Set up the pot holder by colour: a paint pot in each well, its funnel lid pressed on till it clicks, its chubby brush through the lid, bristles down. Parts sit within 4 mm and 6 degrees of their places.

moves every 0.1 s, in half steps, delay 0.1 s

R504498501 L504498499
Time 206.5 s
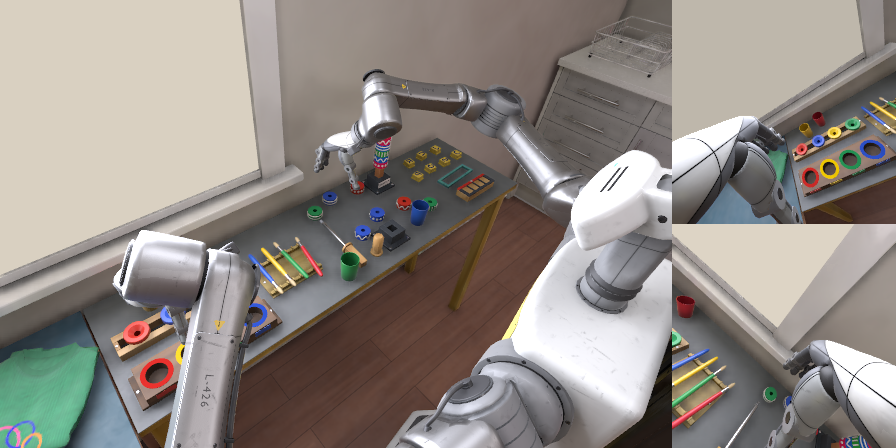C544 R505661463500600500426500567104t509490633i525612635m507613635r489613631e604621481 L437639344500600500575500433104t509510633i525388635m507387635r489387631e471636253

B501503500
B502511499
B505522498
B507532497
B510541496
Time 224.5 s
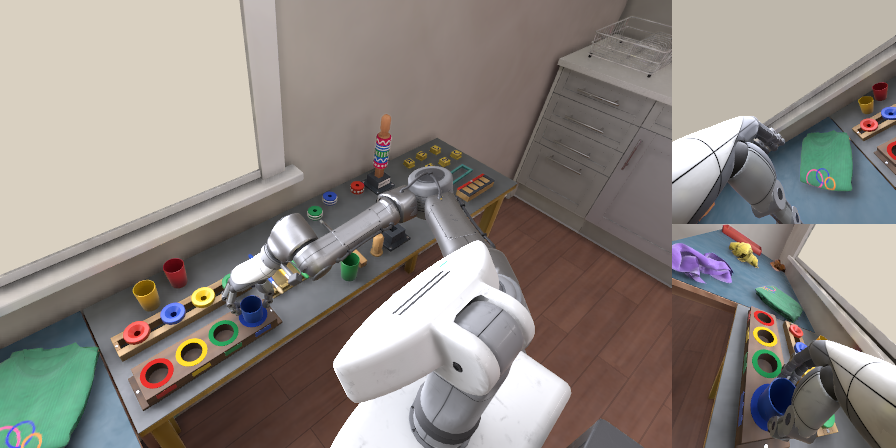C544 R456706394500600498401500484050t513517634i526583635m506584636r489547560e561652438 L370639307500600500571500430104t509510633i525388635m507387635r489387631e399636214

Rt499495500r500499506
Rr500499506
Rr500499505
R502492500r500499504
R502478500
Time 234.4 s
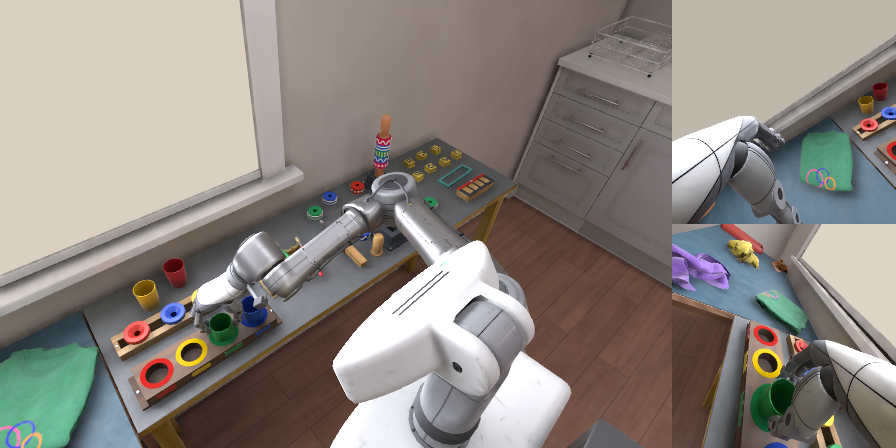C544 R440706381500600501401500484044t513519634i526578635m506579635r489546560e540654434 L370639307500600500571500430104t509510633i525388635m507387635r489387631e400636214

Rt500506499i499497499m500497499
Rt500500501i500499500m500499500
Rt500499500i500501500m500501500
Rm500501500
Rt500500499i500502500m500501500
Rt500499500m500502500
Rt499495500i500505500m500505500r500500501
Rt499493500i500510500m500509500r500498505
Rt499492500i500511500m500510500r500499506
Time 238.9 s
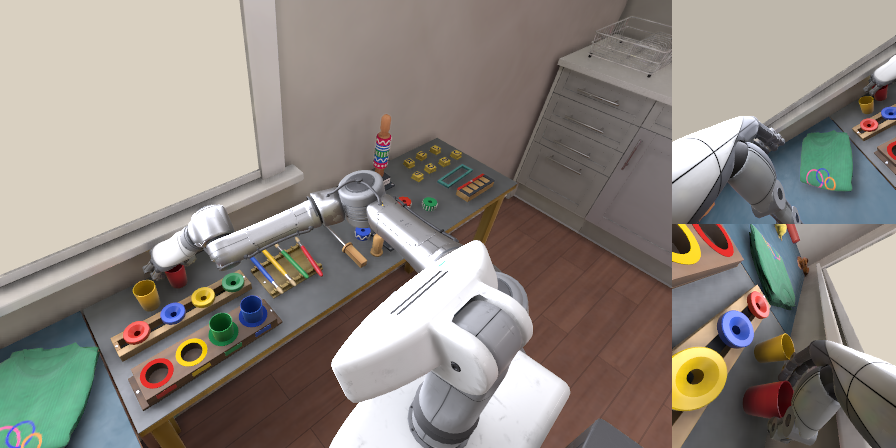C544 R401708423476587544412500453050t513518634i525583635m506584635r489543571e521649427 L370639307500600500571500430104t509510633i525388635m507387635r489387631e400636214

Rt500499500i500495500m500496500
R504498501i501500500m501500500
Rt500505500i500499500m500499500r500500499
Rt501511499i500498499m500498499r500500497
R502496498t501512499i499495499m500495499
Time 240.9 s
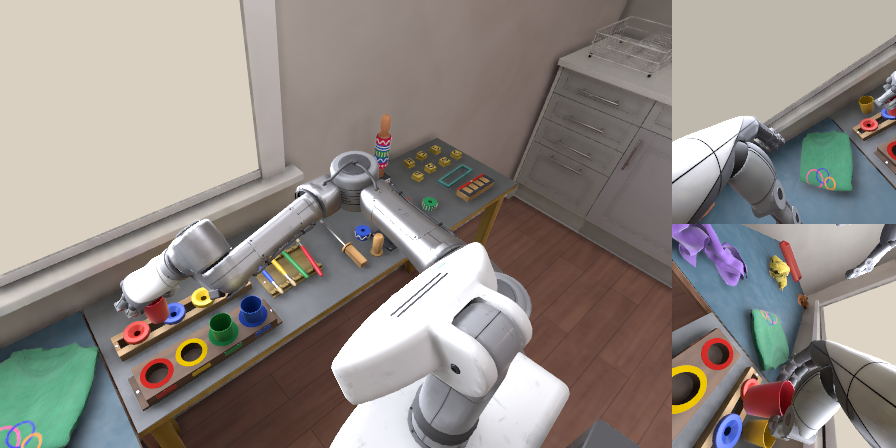C544 R409681376471586541418500442044t513519634i526578635m507580635r489547560e514635423 L370639307500600500571500430104t509510633i525388635m507387635r489387631e399636214

R505534413498492500500t500512498e458528468
R505554440498494500500t500512498
R505562466t500511498
R505556485t500511498
R503536497t500511498
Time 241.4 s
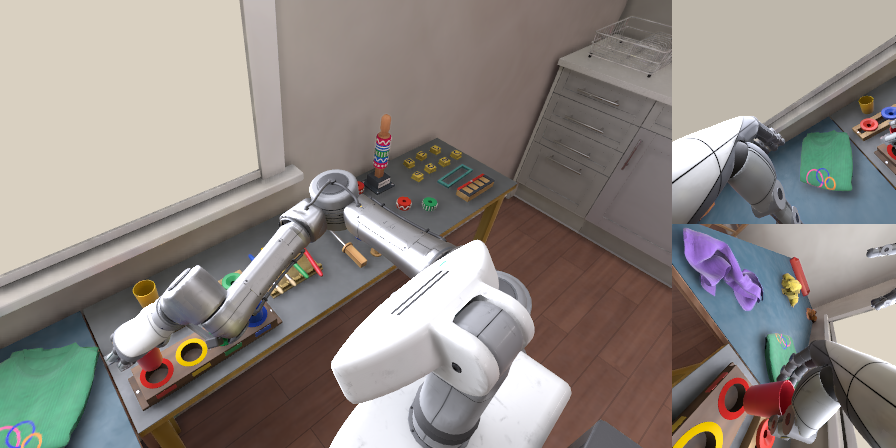C544 R410692356469587539422500437044t513519634i526578635m507580635r489547560e505643416 L370640306501600500571500430104t509510633i525388635m507387635r489387631e399635214

R502516500500498500500t500511498
Rt500511498
Rt500511498
Rt500512498
R504500499t500511498
R504506499500500502500t500511498
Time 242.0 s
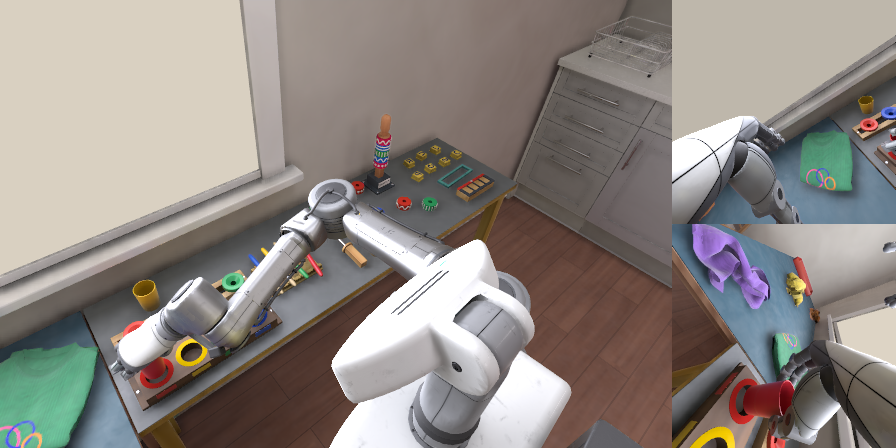C544 R410697355469587539423500437044t513519634i526578635m507580635r489547560e505647416 L370639306500600500571500430104t509510633i525388635m507387635r489387631e400635214

R504512499t500511499
R504518501502500502500t500511499
R504522501t500512499
R504526499500500502500t500512498
R502526498t500512498
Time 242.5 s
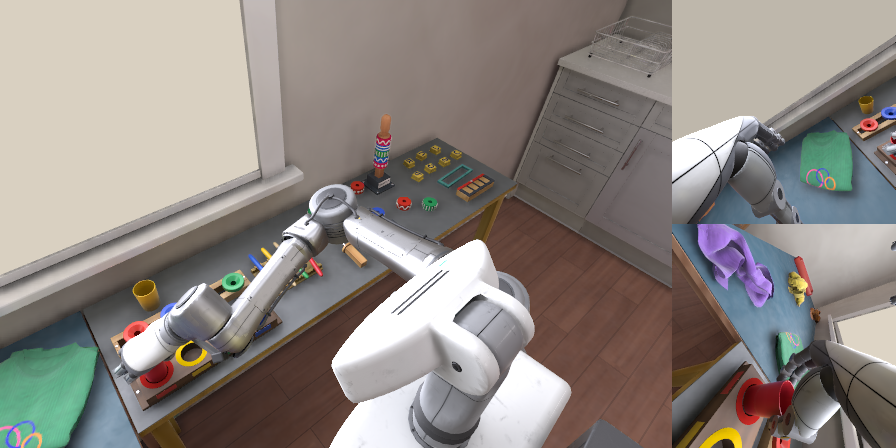C544 R410701355467586539423500437044t513519634i526578635m507580635r489547560e506651416 L370639307500600500571500430104t509510633i525388635m507387635r489387631e400635214

R502522500t500512498
R504516501t500511498
Rt500511498
R502500500t500511498
Rt500512498
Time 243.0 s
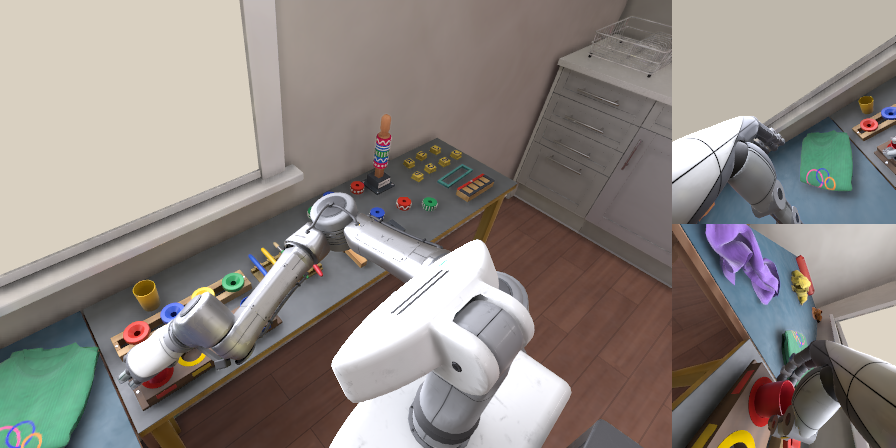C544 R410706355467586539423499437044t513519634i526578635m507580635r489547560e506656415 L370639306500600500571500430104t509510633i525388635m507387635r489387631e400635214

Rt500512498
Rt500509499i499496500m500496499
Rt500503500i500499500m500498500
Rt500499500i500501500m500501500
hold
Rt500499500i500501500m500501500
Ri500501500m500501500
Rt500497500i500503500m500503500
Rt499494500i500508500m500507500r500499503
Rt499491500i500511500m500510500r500499506
Rt499494500i500509500r500499506
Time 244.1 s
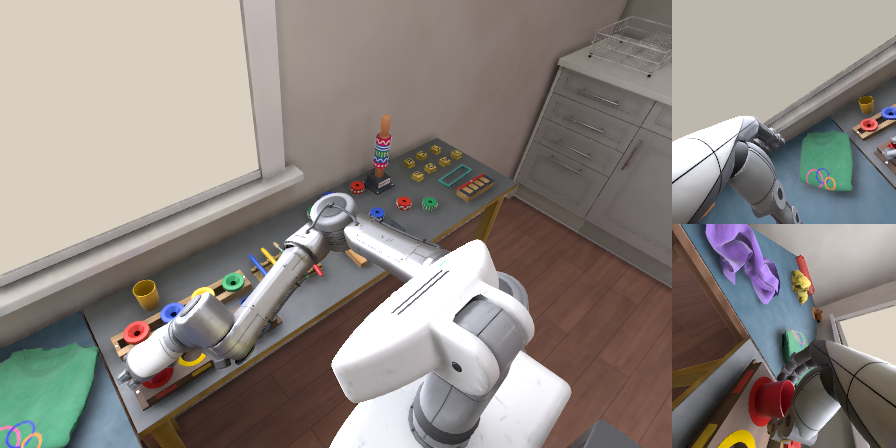C544 R410707355467586539423499437053t513515634i526583635m507585636r489546561e506656415 L370639307500600500571500430104t509510633i525388635m507387635r489387631e400635214

Rr500499506
Ri499502500r500498505
R502496498
R502486498r500499502
R502474500
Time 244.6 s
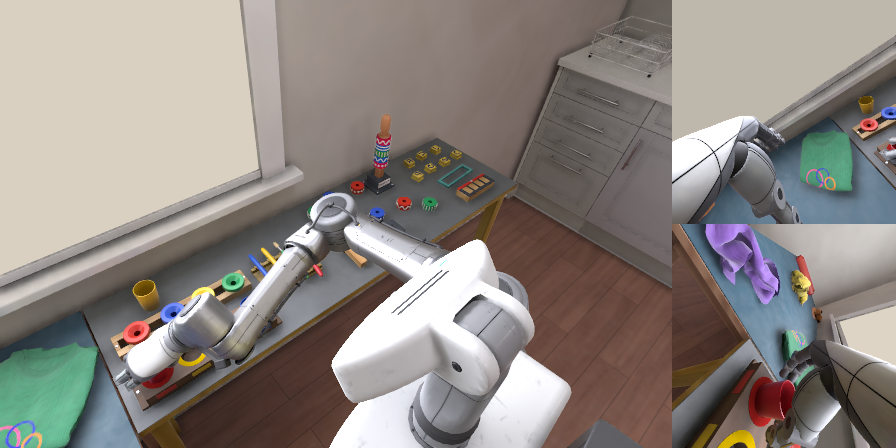C544 R410707355467586539423499437068t512509634i525593635m507593636r489544570e506656415 L370639307500600500571500430104t509510633i525388635m507387635r489387631e400635214

R504454501e493460505
R503438503
R500444510498502500500
R493458521497506497500
R485476542493510494500
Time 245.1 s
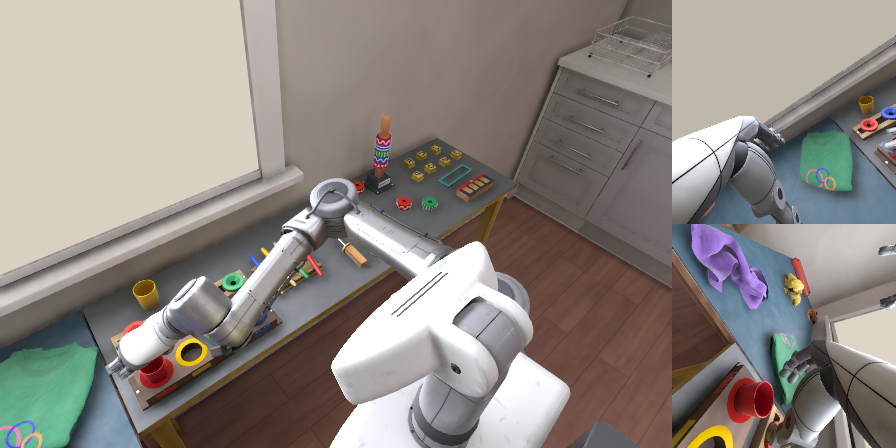C544 R410695356467586539422499437068t512509634i525593635m507593636r489543571e506646417 L370639306500600500571500430104t509510633i525388635m507387635r489387631e399636214

R473490564491516494500
R468496581487520493500
R466498589485522493500
R465496593485522493500
R462496594487522493500e495488497
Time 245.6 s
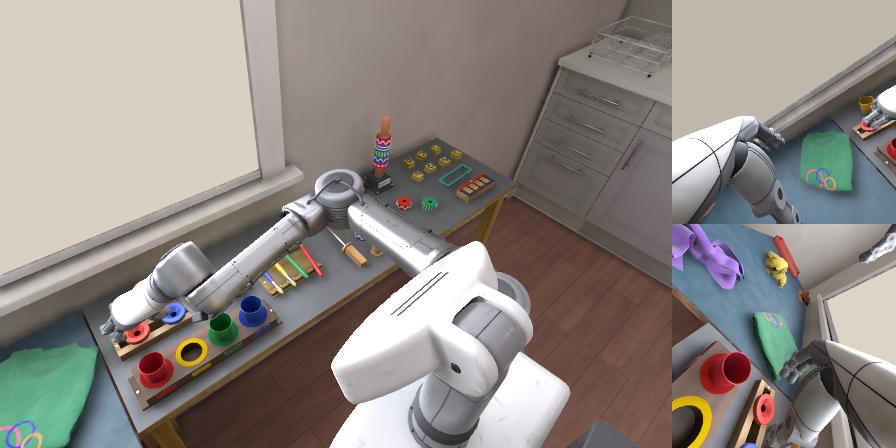C544 R402692374479592534413499450068t512509634i525593635m507593636r489543571e508642419 L370639307500600500571500430104t509510633i525388635m507387635r489387631e399636214

R463500592487522493500e488488491
R464504586487520493500e484494488
R469518575493514496500e481506485
R473528557496510499500
R481526537
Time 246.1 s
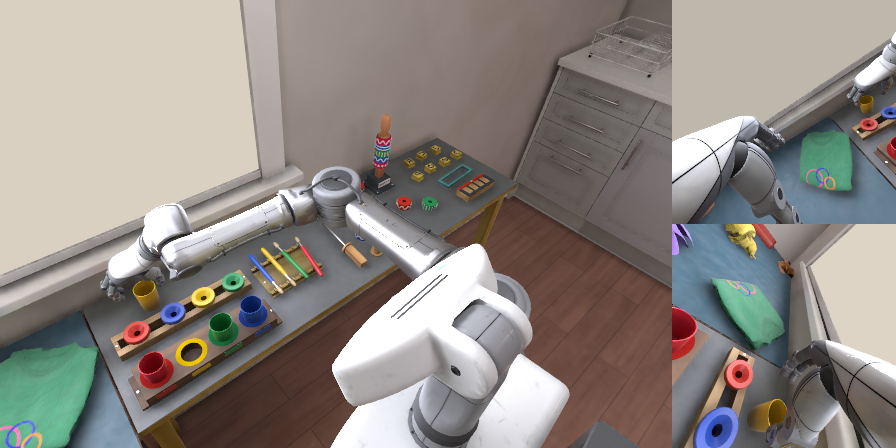C544 R392695398491596525406500467068t512509634i525593635m507593636r489543571e505640417 L370640306500600500571500430104t509510633i525388635m507387635r489387631e399636214

R492522519
R499510506
hold
hold
R504498499500500500500
